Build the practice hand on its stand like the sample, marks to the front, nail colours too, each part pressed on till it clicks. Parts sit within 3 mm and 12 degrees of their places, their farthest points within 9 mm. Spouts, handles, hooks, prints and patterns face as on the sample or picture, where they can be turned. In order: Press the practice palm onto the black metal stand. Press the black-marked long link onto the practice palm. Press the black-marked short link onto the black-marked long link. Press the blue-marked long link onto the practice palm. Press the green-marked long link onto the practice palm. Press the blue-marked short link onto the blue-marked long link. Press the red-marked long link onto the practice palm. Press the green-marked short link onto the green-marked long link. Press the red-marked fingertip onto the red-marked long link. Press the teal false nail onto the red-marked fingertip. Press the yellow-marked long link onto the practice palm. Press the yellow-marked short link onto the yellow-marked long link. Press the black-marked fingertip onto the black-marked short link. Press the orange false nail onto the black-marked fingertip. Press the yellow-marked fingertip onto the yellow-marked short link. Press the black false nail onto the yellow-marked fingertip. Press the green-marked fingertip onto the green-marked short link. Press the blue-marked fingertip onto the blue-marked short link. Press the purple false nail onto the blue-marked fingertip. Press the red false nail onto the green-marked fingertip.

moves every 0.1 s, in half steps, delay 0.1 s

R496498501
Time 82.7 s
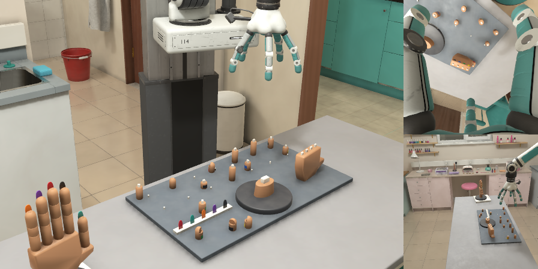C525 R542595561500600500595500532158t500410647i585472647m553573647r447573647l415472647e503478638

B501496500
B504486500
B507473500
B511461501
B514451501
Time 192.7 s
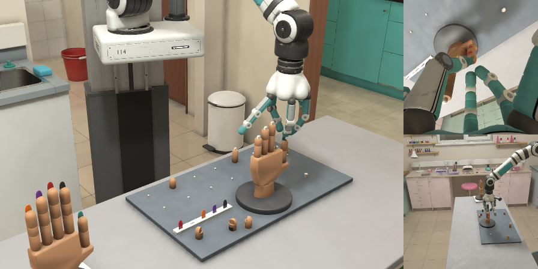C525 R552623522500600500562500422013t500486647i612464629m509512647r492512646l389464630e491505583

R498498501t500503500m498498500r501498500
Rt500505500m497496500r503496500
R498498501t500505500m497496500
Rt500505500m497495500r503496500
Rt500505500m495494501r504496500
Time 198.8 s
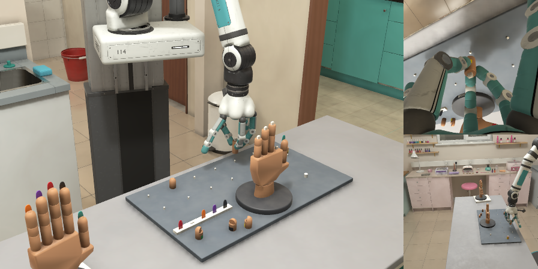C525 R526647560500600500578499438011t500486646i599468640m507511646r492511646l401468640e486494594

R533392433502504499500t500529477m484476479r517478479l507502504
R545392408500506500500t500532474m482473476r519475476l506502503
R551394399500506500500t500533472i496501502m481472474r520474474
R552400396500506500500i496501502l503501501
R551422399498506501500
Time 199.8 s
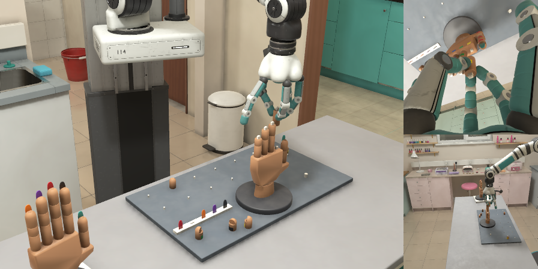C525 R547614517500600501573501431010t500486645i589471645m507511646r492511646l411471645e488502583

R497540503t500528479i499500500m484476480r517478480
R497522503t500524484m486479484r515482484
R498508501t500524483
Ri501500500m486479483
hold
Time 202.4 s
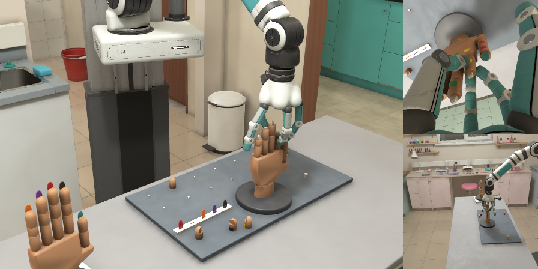C525 R547626517502600498577497437015t500483646i589471645m509512646r491512646l411471645e489505581

R497436505500504500500t500490500i512496493m507510500r493509500l489496494
R501442512500514500500t500487501i513496492m509512501r491512501l484495491
R505462526500528500500i513496492l486495491
R510480545500550500500i511496492r496505501l488496491
R515492560500570500500t500499501i509497494l491497492
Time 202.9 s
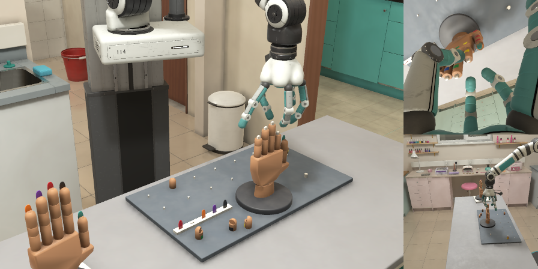C525 R548613521502600498566497425042t500470646i602467637m517523646r483523646l396466636e487498587

R517498570502580499500i508497494l493498495
R517498570502584499500i505498495l496499497
R516504570502584499500l498499498
R516514572502584499500
R519534574502586499500i504499496
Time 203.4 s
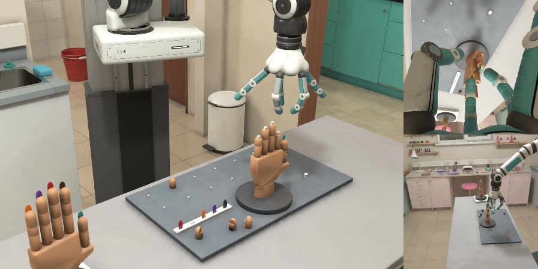C525 R554614540500600498495498400044t500470647i609464632m518524647r482524646l388464630e489494596

R518552572502586499500i504499496
R518570572502586499500
R516580572502584499500
R518582572501584498500
R516580570499584498500
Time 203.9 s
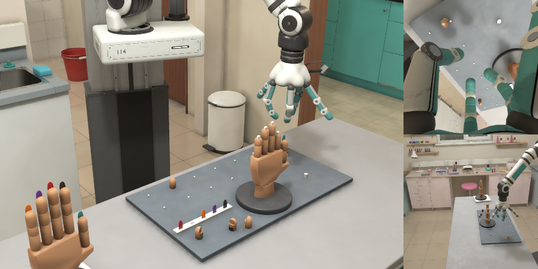C525 R560632559499600500425499434044t500470647i609464632m518524647r482524646l388463629e498500599

R514572565499576498500
R512560557501566498500
R508540537501544498500
R503520518499522498500
R500506508500510500500
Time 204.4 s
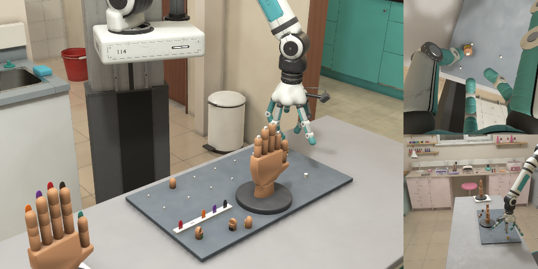C525 R564648573500600500401500486044t500470647i609465632m518524647r482524646l387463629e506506601

hold
hold
hold
R496506501499508498500t500504500m498497500r502498500
R496514501499514498500t500505500m497496500r503497500
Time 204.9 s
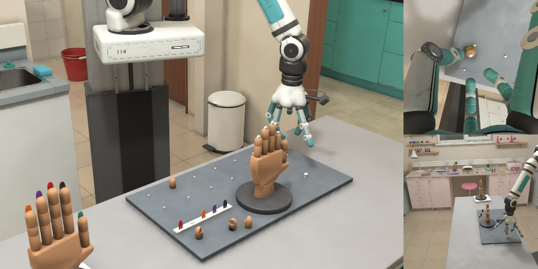C525 R564649574500600500400500492043t500471647i609465632m518524647r482524646l387463629e506507601

R498526501500516500500t500505500m497496500r503496500
R498536501500514500500t500505500m497496500r503496500
R498540501t500505500m497496500r503496500
R498538501t500505500m497496500r503496500
R498528501t500505500m497496500r503496500
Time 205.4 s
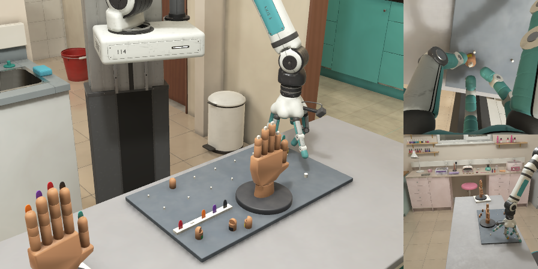C525 R564659574500600500400500501028t500479647i609465632m513518647r487518647l387463629e510513599

R496518501t500505500m497495500r503496500
R496510501t500505500m497495500r503496500
R496504501t500506500m497495500r503496500
R498500501t500506500m496495500r503496500
Rt500501499m499499499r501499499
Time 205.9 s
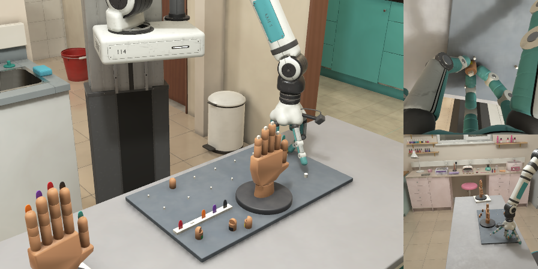C525 R564662574500600500400500501015t500486648i609465632m510513648r490514647l387463629e512515599

Rt500514490i502499498m491489491r508489492l502501502
Rt500527478i499500501m484479481r515479482l504501503
Rt500535469i496501503m480473473r520473474l506502505
Rt500534471i495502504m481473474r519474475l506502505
Ri494502504m482473475l506502505
